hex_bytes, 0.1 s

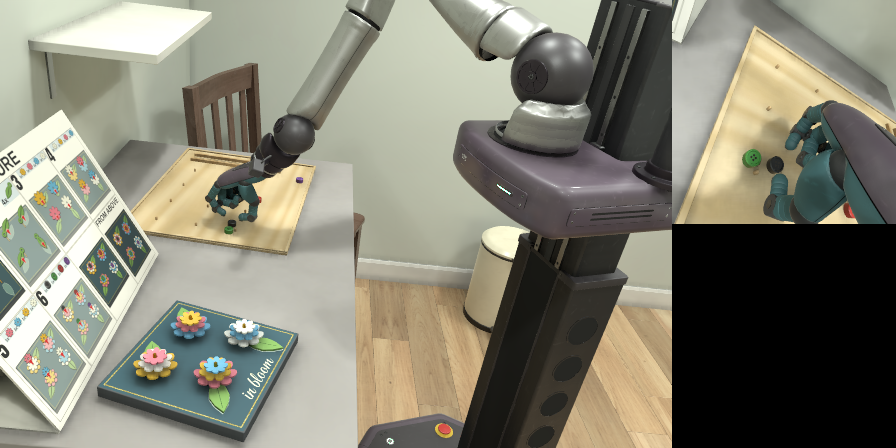R -148 588 1065, 0 100 1, -95 0 32, 16, tips 17 25 107, 17 69 108, 6 43 74, -10 40 66, -21 39 59. Base. Camera 1429, 5 48 88, 99 -11 0

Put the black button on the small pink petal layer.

8017FB82080C8027EED4B800800800800800800800800800800800800800800800800800800
